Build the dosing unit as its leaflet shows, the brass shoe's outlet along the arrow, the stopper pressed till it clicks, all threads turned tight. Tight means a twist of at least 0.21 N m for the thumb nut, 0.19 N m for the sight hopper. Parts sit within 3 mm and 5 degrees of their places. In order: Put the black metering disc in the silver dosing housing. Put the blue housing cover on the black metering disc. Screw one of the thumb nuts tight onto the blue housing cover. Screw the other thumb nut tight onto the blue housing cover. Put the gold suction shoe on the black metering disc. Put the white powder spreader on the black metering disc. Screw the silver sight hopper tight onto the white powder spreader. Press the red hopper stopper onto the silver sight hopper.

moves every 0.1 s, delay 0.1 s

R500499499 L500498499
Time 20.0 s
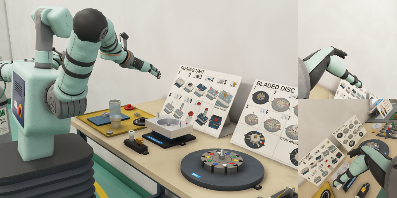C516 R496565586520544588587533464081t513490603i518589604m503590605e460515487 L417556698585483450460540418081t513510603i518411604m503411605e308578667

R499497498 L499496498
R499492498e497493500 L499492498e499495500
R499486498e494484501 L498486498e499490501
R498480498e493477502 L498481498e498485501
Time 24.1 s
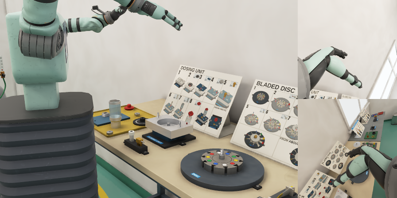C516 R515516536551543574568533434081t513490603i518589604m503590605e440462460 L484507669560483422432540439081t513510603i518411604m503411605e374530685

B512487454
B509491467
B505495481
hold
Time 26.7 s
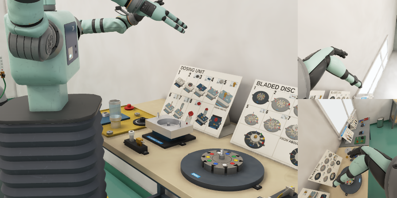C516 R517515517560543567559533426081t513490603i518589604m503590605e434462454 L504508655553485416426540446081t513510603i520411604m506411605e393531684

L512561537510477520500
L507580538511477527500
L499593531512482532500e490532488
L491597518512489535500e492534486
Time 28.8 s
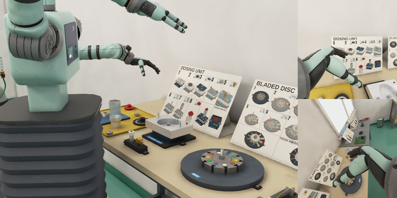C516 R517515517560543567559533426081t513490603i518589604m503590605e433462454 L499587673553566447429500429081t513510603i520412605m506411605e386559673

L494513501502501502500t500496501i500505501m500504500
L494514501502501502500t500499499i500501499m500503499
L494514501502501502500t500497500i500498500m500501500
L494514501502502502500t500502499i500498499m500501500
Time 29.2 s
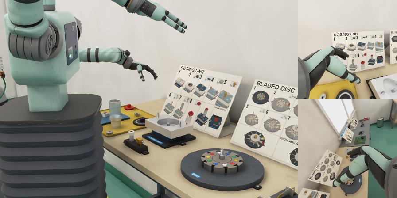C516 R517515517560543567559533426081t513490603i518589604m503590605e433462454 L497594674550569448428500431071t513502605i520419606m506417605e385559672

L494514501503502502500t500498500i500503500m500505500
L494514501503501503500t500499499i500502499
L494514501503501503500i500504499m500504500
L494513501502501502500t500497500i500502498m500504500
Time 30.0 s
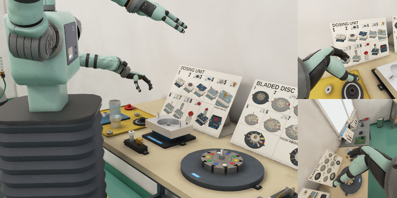C516 R517515517560543567559533426081t513490603i518589604m503590605e433462454 L491608675543576451425500434056t513495605i520426606m505427606e383560671

L493518501503501503500t500496500i500503500m500505500
L491524502504502503500t500496500i500503500
L489530502505503504500t500496500i500504500m500503500
L489536501505503505500t500496500
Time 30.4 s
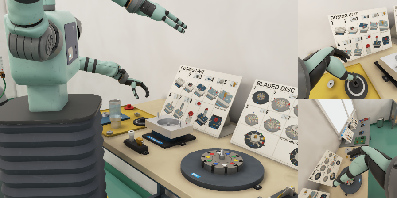C516 R517515517560543567559533426081t513490603i518589604m503590605e433462454 L487618677538580454423500436048t513491605i520430606m505432606e383562670

L491539500505503505500t500493499i500503499m500505499e505516491
L496532497504502503500t501483497i499508499m500509498e505517490
L501521495t499500500i500501500m500499500
L502509496
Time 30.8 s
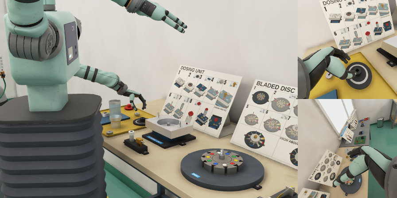C516 R517515518560543567559533426081t513490603i518589604m503590605e433462454 L484634676532585458421500439031t513480603i520436605m505439604e385567667

Lt499508501m500495501
L500498499
hold
L500500499
L501505498
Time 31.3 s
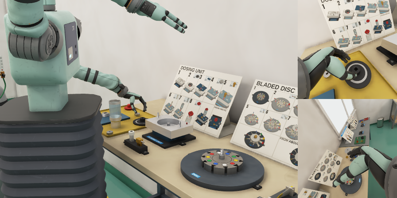C516 R517515517560543567559533426081t513490603i518589604m503590605e433462454 L485635676532585458421500439041t512488604i520434605m505434605e386569666

L503510496
L505514495
L505516494t501497500i500503500m500503500
L504513494t501494500i500505500m500505500
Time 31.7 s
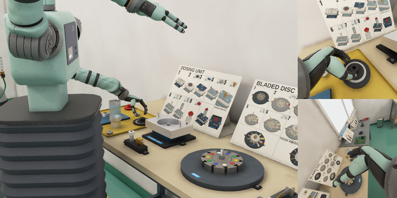C516 R517515517560543567559533426081t513490603i518589604m503590605e433462454 L486640674532585458421500439041t512488604i520434605m505434605e388572665

L502510495i500505500m500505500
L501505497t500495500i500506500m500505500
Lt500496500i500506500m500505500
Lt500496500i500506500m500505500
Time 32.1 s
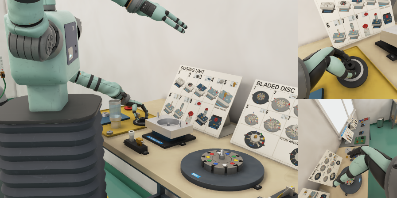C516 R517515517560543567559533426081t513490603i518589604m503590605e433462454 L487645673532585458421500439031t513482604i520439606m505439605e391575663

Lt500496500i500506500m500505500
Lt500496500i500501500m500503500
Lt500497499i499503499m500502499
Lt501489497i499507498m499505498
Lt501483495i499510497m499508497
L500497499t501482495i499511497m499509497
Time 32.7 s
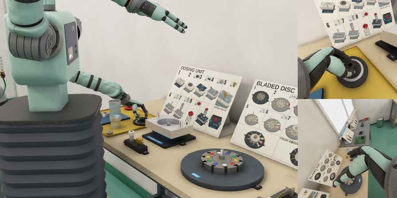C516 R517515517560543567559533426081t513490603i518589604m503590605e433462454 L487645673532585458421500439023t513478604i520444606m505443605e391575663

L500490499t501485496m500508498
L501480498t501488497i499508498m500506498
L504469493500502500500t502487497
L508460486500504499500t502486496
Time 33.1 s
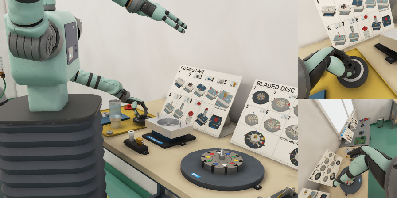C516 R517515518560543567559533426081t513490603i518589604m503590605e433462454 L487640672532585458420500439022t512478604i521444605m505444605e389574663

L512456480500505500500t502484495i498509497m500507497
L515455476500506500500t502482495i498510497m500508497
L517456472500507500500t503481494
L518459470500507500500
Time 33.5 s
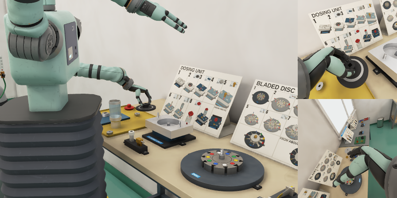C516 R517515517560543567559533426081t513490603i518589604m503590605e433462454 L493621663528585456416500446022t512478604i520445605m505444605e388571666

L520465466500507500500
L523473462499507499500
L525486459499507499500e530516496
L526499457500507500500
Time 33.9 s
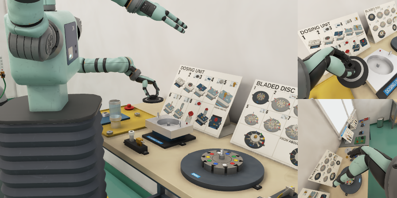C516 R517515518560543567558533426081t513490603i518589604m503590605e433462454 L502609648524585453411500455021t513478604i520444605m506444605e396571669

L525510457500507500500
L524516458500506500500
L522522462500506500500
L519525468500505499500
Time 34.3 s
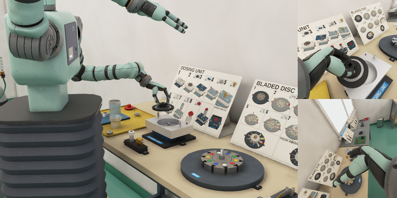C516 R517516517560543567558533426081t513490603i518589604m503590605e433462454 L514614629519585452407500464021t513478604i520444605m506444605e410581663

L511523480500503499500
L504518490500502500500
L500510497
hold
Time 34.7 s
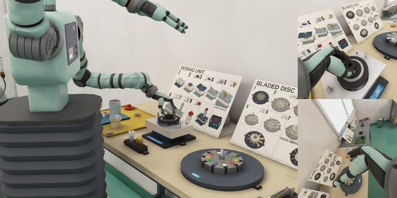C516 R517516517560543567558533426081t513490603i518589604m503590605e433462454 L518624622516585451405500468021t513478604i520444605m506444605e417587656

hold
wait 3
L499498500
hold
hold
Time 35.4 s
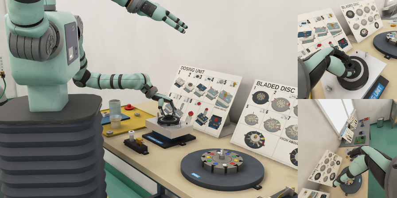C516 R517516517560543567558533426081t513490603i518589604m503590605e433462454 L518625622517585451405500468021t513478604i520444605m506444605e417587656

L499498500501500500500
L499498500502500501500
L499499500502500501500
L499501499
L499502499
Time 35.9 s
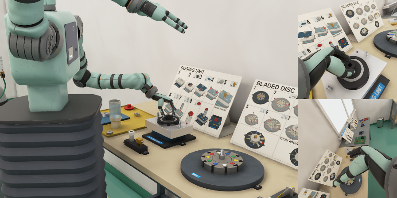C516 R517516517560543567558533426081t513490603i518589604m503590605e433462454 L518625622516587452405500468021t513478604i520444605m506444605e418587656

L499503500
L499505500
L499505500
L499502500
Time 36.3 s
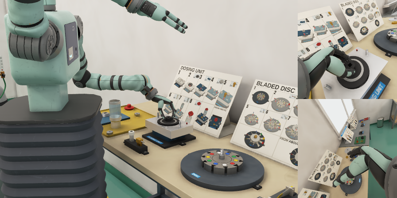C516 R517516517560543567558533426081t513490603i518589604m503590605e433462454 L518627622516587453405500468021t513478604i520444605m506444605e417587655

hold
hold
hold
L499504500
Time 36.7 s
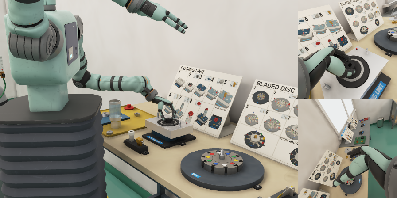C516 R517516517560543567558533426081t513490603i518589604m503590605e433462454 L518628622516587453405500468021t513478604i520444605m506444605e417588655

L499510500
L500510499
L499508500
L499503500
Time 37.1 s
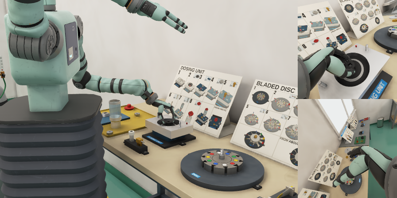C516 R517516517560543567558533426081t513490603i518589604m503590605e433462454 L518633622516587453405500468021t513478604i520444605m506444605e417588654

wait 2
Lt501491498i499506499m500504499
Lt500501500i500501500m500501500
Li500499500m500499500
Lt500501500i500498500m500498500
Lt500501500i500498500m500498500
Lt500502500i500497500m500497500
Lt500507500i500493500m500492500
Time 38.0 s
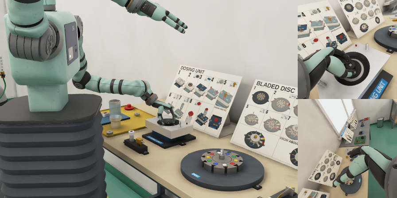C516 R517516517560543567559533426081t513490603i518589604m503590605e433462454 L518633622516587453405500468026t513480604i521441606m506442605e417589653

Lt500506500m500491500
Lt500504500i499496499m499492500
Lm499494500
hold
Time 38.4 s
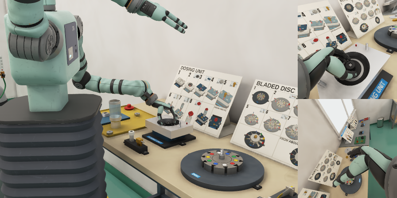C516 R517515517560543567559533426081t513490603i518589604m503590605e433462454 L518633622516587453405500468039t513486604i520435605m505434605e417589653

Lm500498501
hold
Lm500500501
L499494501m500501500
L498487504m500502500
L494479511501497501500t500496500i500501500m500501500
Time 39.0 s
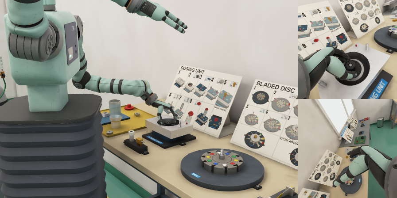C516 R517516517560543567559533426081t513490603i518589604m503590605e433462454 L518633622516587453405500468040t513486604i520435605m505432605e417588654

L488474518502491502500t499500500i500500501m500502500
L481471526503485502500t500502500i500499500m500501500
L474470533504479503500
L469471536505475505500t500503500i500498500m500499500
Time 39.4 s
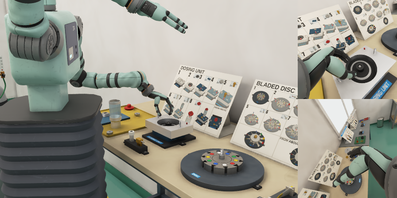C516 R517516517560543567559533426081t513490603i518589604m503590605e433462454 L513622630520588457410499456039t513485604i520435605m505434605e411587656

L467473538506474505500
L467476540506474506500t500502500i500498500
L467480541506473506500m500499500
L465485541505473507500t500502500i500498500m500498500
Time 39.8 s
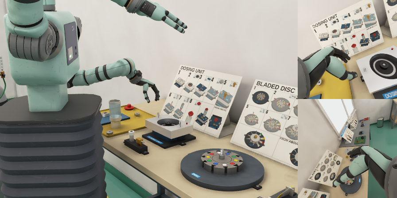C516 R516515517560543567559533426081t513490603i518589604m503590605e433462454 L499611648526593473433497426043t513488604i520433605m505433605e400587653

L464490541504474507500
L462496541504474508500t500502500i500498500m500498500
L460502539503473508500
L459508536502473508500
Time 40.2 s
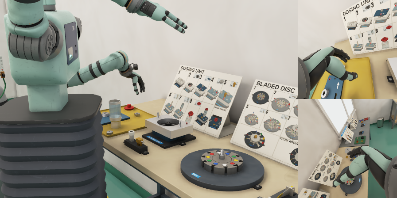C516 R517515517560543567559533426081t513490603i518589604m503590605e433462454 L483607666525596489467497406046t513490604i520431605m505431605e394588647

L457513533502473509500t500501500e493506482
L455517530501472509500i500499500m500499500e494505482
L455520527500473509500e496506482
L455523524499473509500e498506483
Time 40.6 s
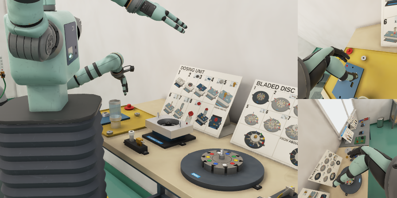C516 R517515517560543567559533426081t513490603i518589604m503590605e433462454 L464612681516599498508497400048t513491604i520430605m505430605e390591639

L455525522499473508500e499505484
L458527518499476508500t500501500e500504487
L464530514499480507500e500503492
L475529509500486505500e499501496
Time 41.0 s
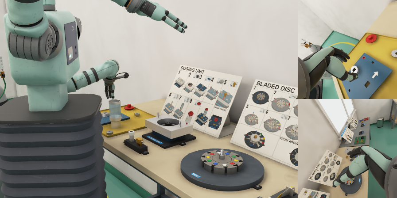C516 R517515517560543567559533426081t513490603i518589604m503590605e434461454 L444623691505600500545498411049t513491604i520430605m505430605e389592633

L487523505500493503500e498499500
L496515501500497501500
hold
hold
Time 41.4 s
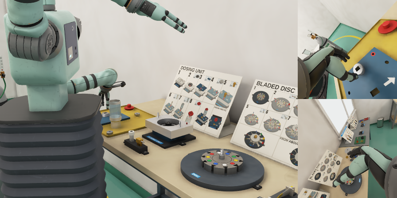C516 R516515517560543567559533426081t513490603i518589604m503590605e434461454 L437634694500600499557499418050t513492604i520430605m505430605e388593632

hold
hold
L500505500
L501512500
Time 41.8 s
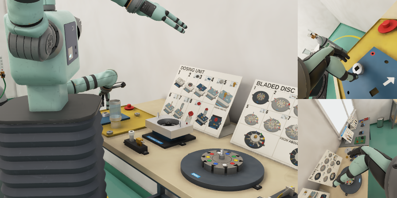C516 R517515517560543567559533426081t513490603i518589604m503590605e434461454 L437635693500600500557500418050t513492604i520430605m505430605e389593632

L502515500501501500500
L501516500t500497500i500503500m500503500
L500515499t500495500i500505500m500505500
L500511499t500495500i500505500m500505500
